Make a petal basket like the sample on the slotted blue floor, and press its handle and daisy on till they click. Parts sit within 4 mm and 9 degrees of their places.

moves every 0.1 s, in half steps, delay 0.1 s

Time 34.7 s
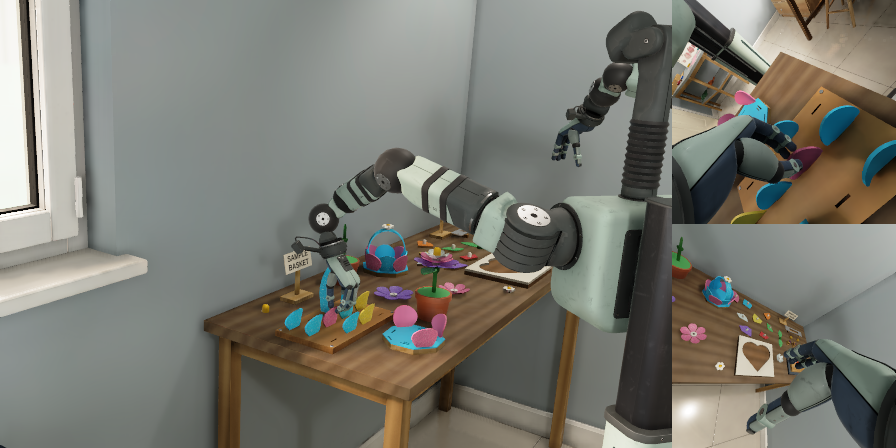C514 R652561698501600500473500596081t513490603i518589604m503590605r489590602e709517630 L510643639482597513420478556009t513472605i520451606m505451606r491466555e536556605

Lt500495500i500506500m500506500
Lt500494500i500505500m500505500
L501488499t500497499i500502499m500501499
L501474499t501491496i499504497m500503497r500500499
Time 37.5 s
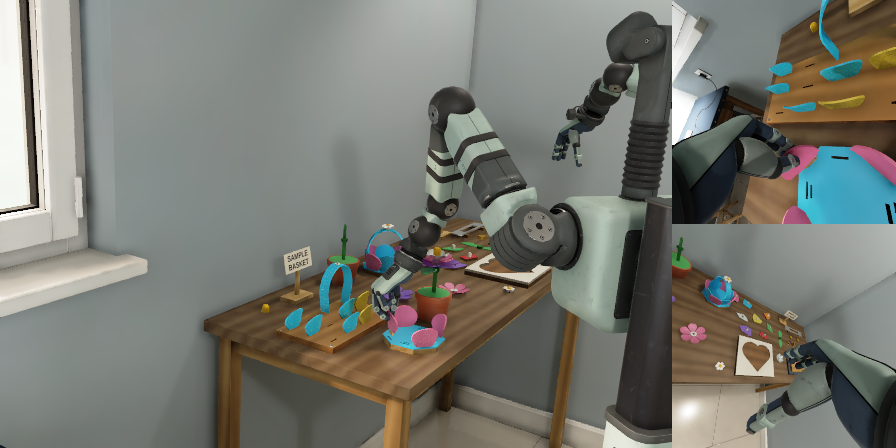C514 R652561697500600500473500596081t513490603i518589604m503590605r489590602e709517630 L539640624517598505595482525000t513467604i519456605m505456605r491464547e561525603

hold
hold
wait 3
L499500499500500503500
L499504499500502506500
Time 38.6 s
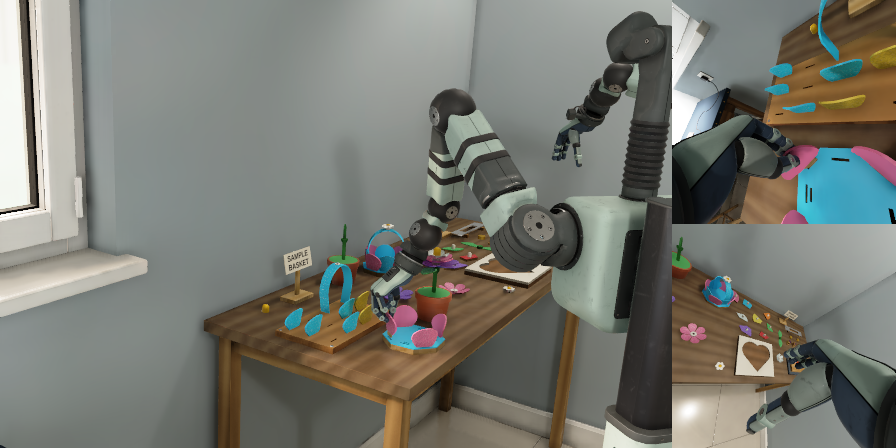C514 R652561698500600500473500596081t513490603i518589604m503590605r489590602e709517630 L538642624515599504596484525000t513467604i519456605m505456605r491464547e561527605

L501514499
L501510499
hold
hold
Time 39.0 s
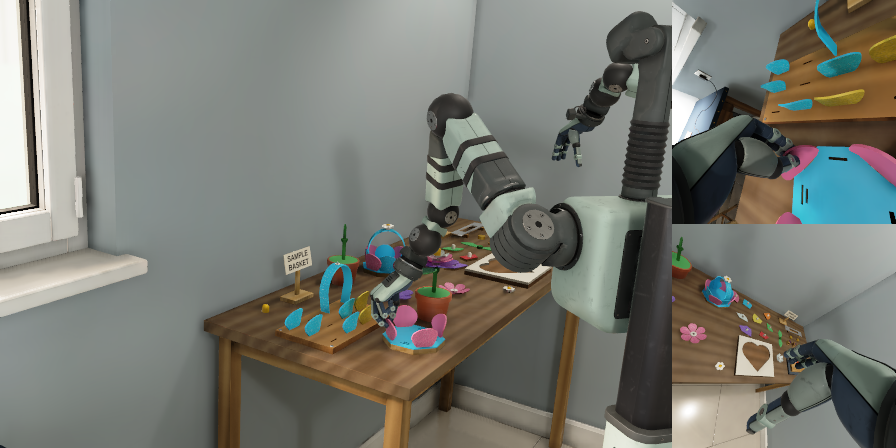C514 R652561698500600500473500596081t513490603i518589604m503590605r489590602e709517630 L538644624515599504596484525000t513467604i519456605m505456605r491464547e561529607

L500500497
hold
Lt501490496i499505498m499505497
L501498499t500496499i500502499m500502499
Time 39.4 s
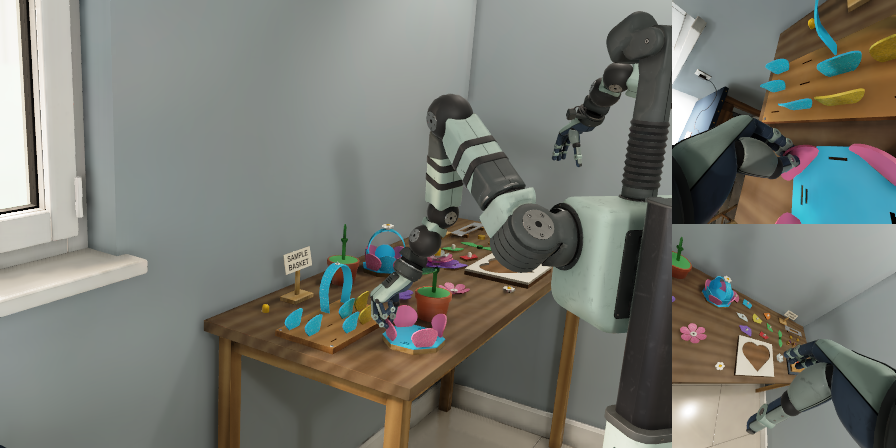C514 R652561698500600500473500596081t513490603i518589604m503590605r489590602e709517630 L538645624515599505596484525000t513467604i519456605m505456605r491464547e561529607

Lt500501500i500499500m500499500
hold
Lt500501500m500499500
Li500499500m500499500
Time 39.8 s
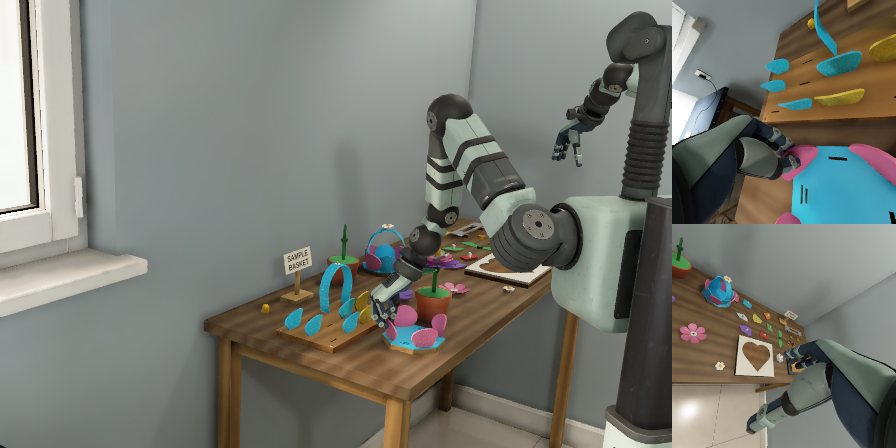C514 R652561698500600500473500596081t513490603i518589604m503590605r489590602e709517630 L539645624515599505596484525001t513469605i520454606m505455605r491464547e561529607

L499496499t500503500i500497500m500497500
L499486499t500507500i500493500m500493500r500501503
L497474497t500508500i500491500m500491500r500502505
L496458496500498500500t500505500r500502505
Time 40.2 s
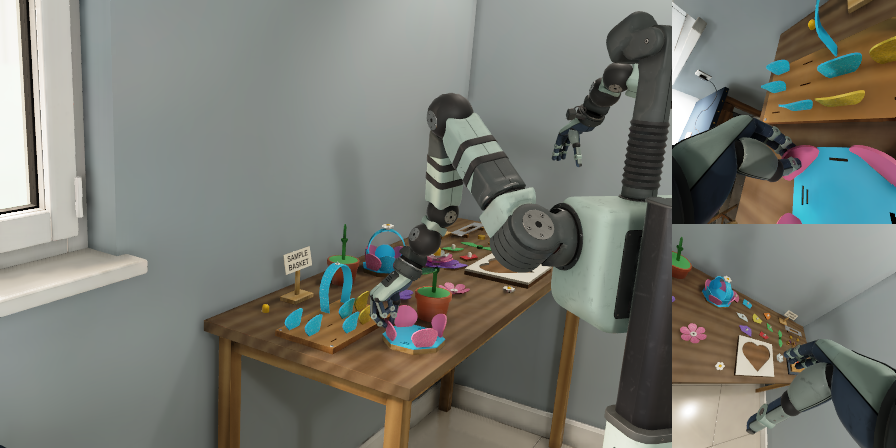C514 R652561698500600500473500596081t513490603i518589604m503590605r489590602e709517630 L538644624515599505596484525007t513472605i519451606m505451605r491465547e561528606

L490446496500492500500r500501505
L480458497500474500500r500500504
L469478497501450499500
L456492498500422497500
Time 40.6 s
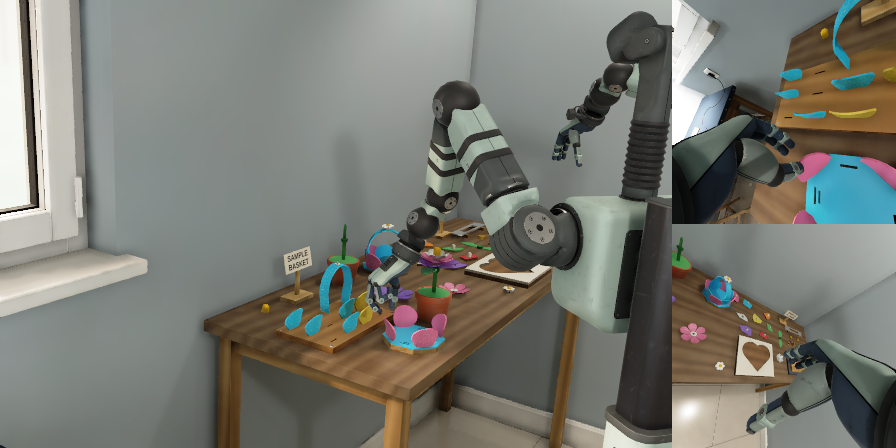C514 R652561697500600500473500596081t513490603i518589604m503590605r489590602e709517630 L536634624514599506593484532019t513476605i520445606m505445605r491467554e562522600

L446498499501402496500r500500501
L439500497503392497500
L441500496501390499500
L443500496503388500500
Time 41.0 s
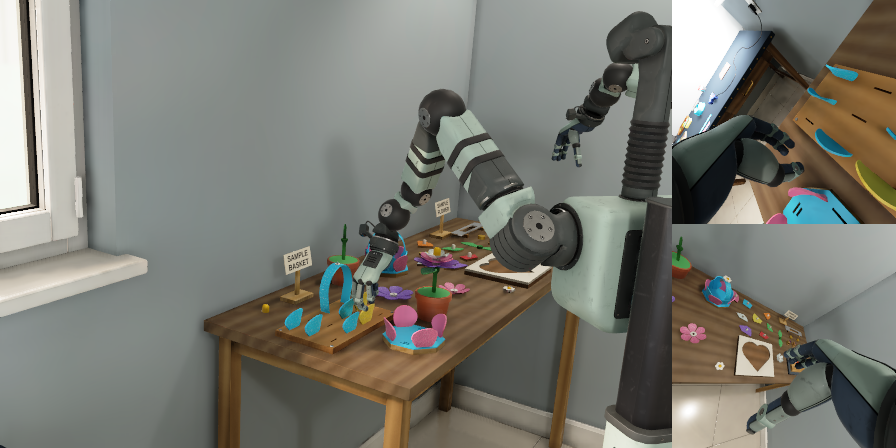C514 R652561698500600500473500596081t513490603i518589604m503590605r489590602e709517630 L523634624508598517544481588019t513477605i520444606m505444605r491466555e551530601

L445500497503388500500
L445500497503390500500
L443500499504392501500
L448510500504398501500
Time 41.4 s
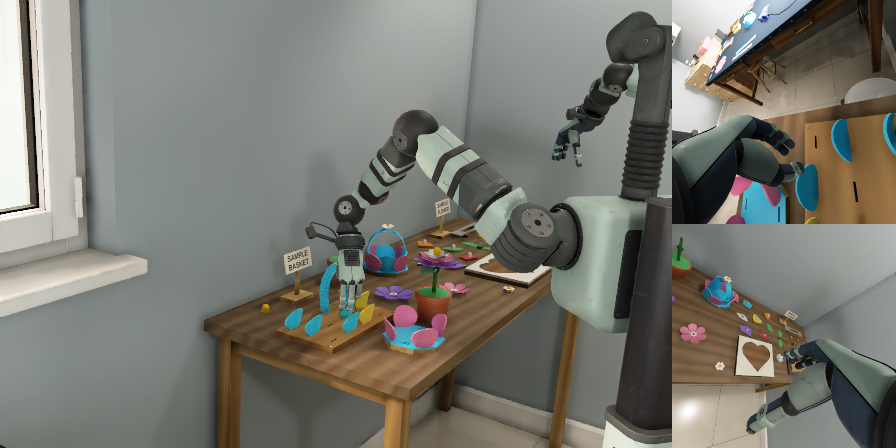C514 R652561698500600500473500596081t513490603i518589604m503590605r489590602e709517630 L512634624495598519475480595019t513477605i520444606m505444605r491466555e542538600

L456520501504410501500
L469522499503436503500
L483516500500466503500
L497508500501486501500
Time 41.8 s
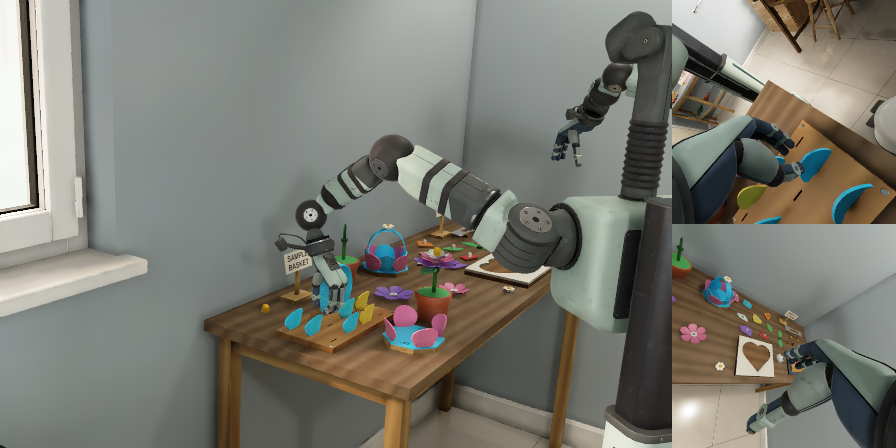C514 R652561697501600500473500596081t513490603i518589604m503590605r489590602e709517630 L501638624482597514422478558019t513477605i520444606m505444605r491466555e532551596

L503500500
hold
hold
hold
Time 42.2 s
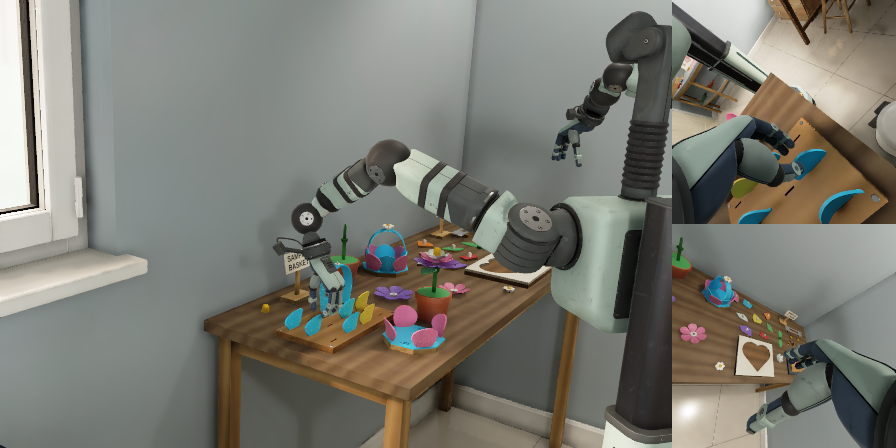C514 R652561698501600500473500596081t513490603i518589604m503590605r489590602e709517630 L501639624482597513420477555019t513477605i520444606m505444605r491466555e531551595

hold
hold
L504498499
hold
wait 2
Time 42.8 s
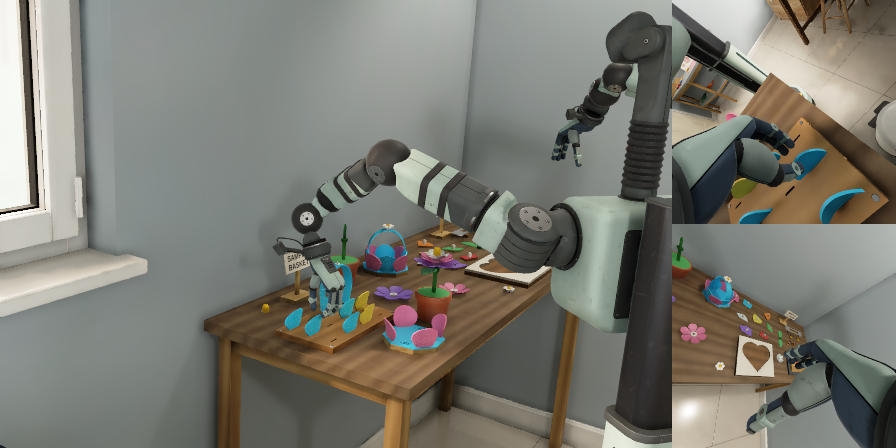C514 R652561698501600500473500596081t513490603i518589604m503590605r489590602e709517630 L501639624482597514420477556019t513477605i520444606m505444605r491466555e531551595

L501502499t500496500i500504500m500504500
L503506500499500499500t500494500i500506500m500505500
L500516500i500506500m500505500
L499524501t500495500i500506500m500506500
L497524503t500495500i500506500m500505500
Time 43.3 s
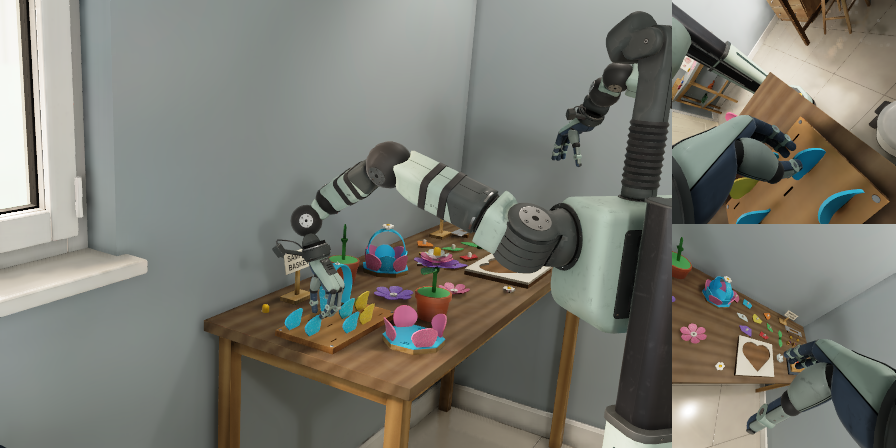C514 R652561698501600500473500596081t513490603i518589604m503590605r489590602e709517630 L501641625482598513420478556009t513471605i520450606m505450606r491466555e531554597

L499518501t500495500i500507500m500506500
Lt500494500m500506500
L503498497t500497499i500503499m500501499
L503488497t501491497i499505498m500502498r500500499
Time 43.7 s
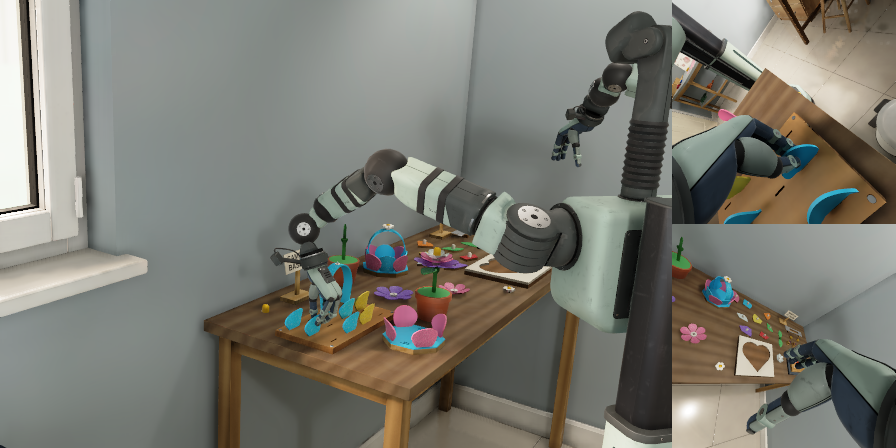C514 R652561698501600500473500596081t513490603i518589604m503590605r489590602e709517630 L500645625482598513420478556000t513468606i520455606m505455606r491466555e531556597

L501472499t501486494i498507497m499505496r500500497
L503444500t501485494
L507422499500502500500t502485494i498509497m499507497
L520430495499514501500m500507497r500500498
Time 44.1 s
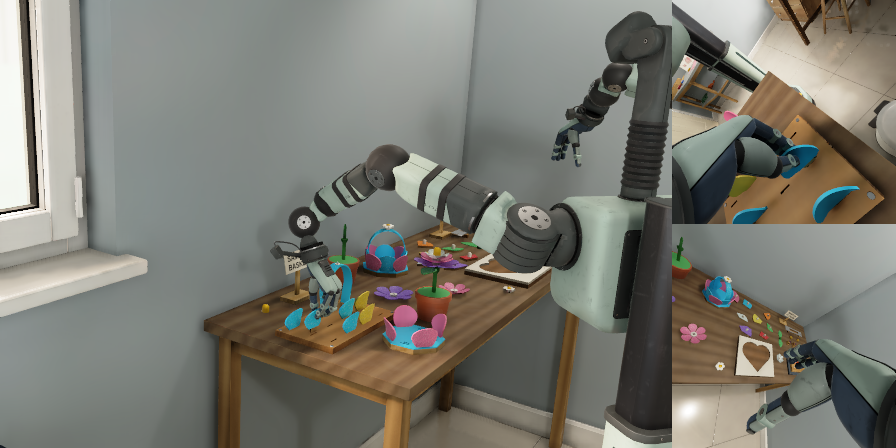C514 R652561698501600500473500596081t513490603i518589604m503590605r489590602e709517629 L500639625482598513420478556000t512466604i520456606m505455605r491466553e532552597

L537452489499530501500r500500498
L560476484499552499500i497509496r500500498
L577490482499570499500
L587498480499578499500r500499498
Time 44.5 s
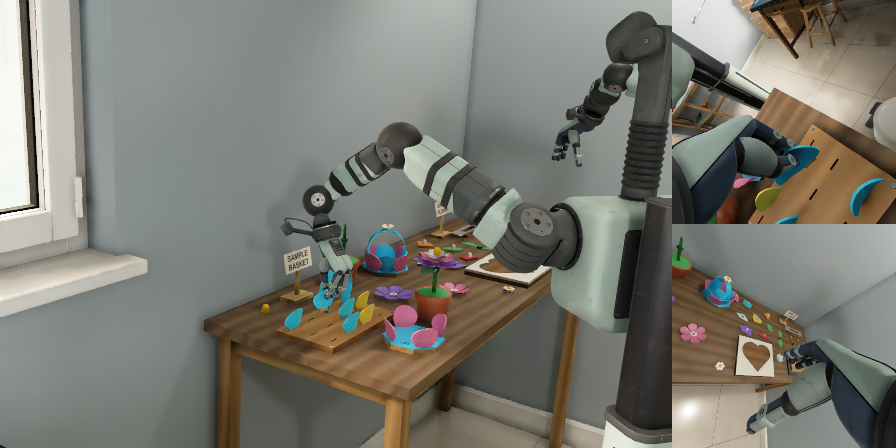C514 R652561698501600500473500596081t513490603i518589604m503590605r489590602e709517630 L509628623487598517439479576000t513466604i520456606m505455605r491466551e538538594

L592498481499582499500
L594498479497584497500
L594498479497584500500r500499498
L592500481497582500500
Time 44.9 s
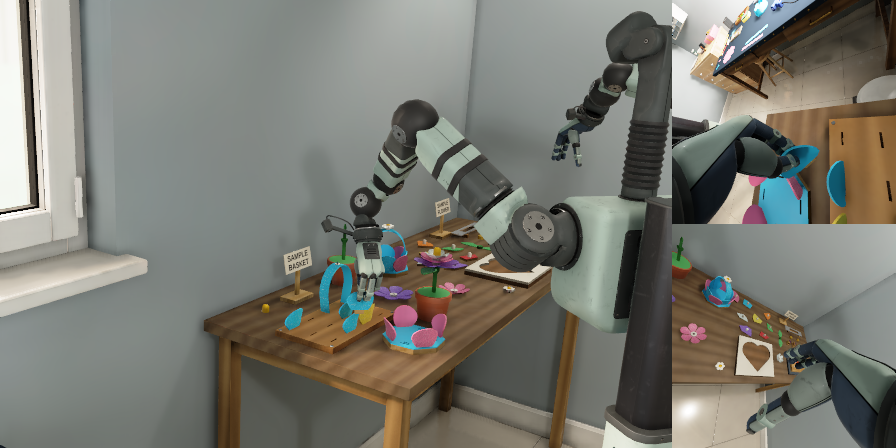C514 R652561698501600500473500596081t513490603i518589604m503590605r489590602e709517630 L528628620499598520493480598000t513466604i520456606m505455605r491465549e546528592

L587500480497578500500
L571510484497564500500
L551522487499546499500
L528538492499526499500
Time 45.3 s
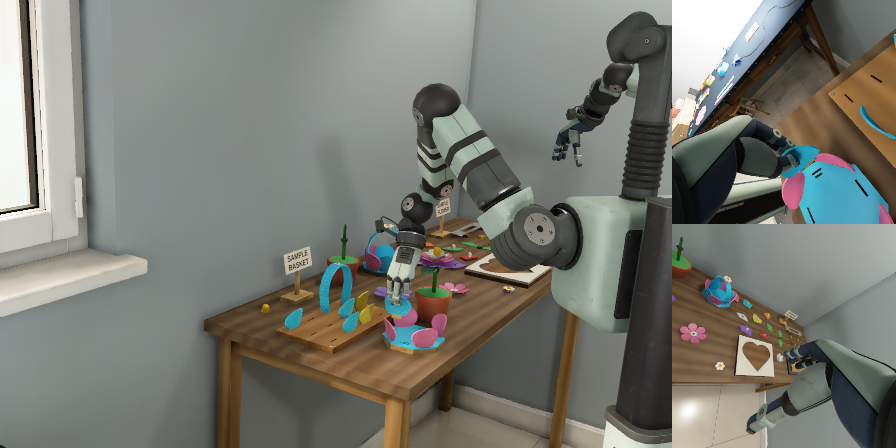C514 R652561698500600500473500596081t513490603i518589604m503590605r489590602e709517630 L544629616507598517539482590000t513466604i520456606m505455605r491465547e552523593

L510550496
L501544499
L499528499
L500512497
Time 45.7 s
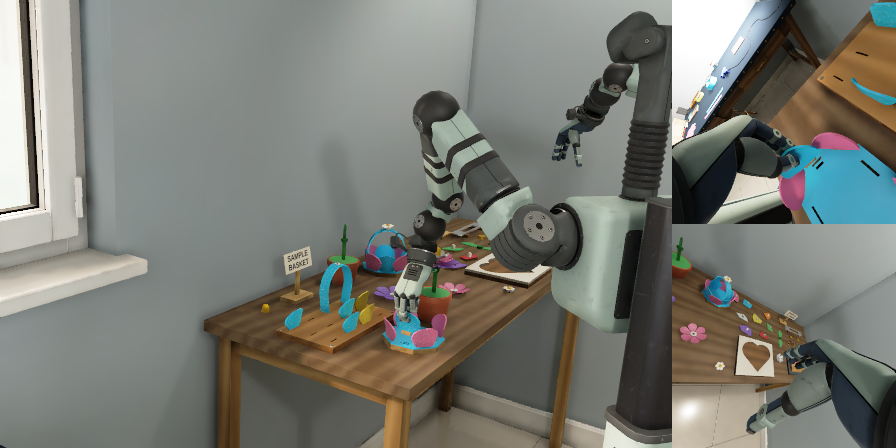C514 R652561698501600500473500596081t513490603i518589604m503590605r489590602e709517630 L547639616509598515549482585000t513466604i520456606m505455605r491465547e552528600

hold
hold
hold
hold
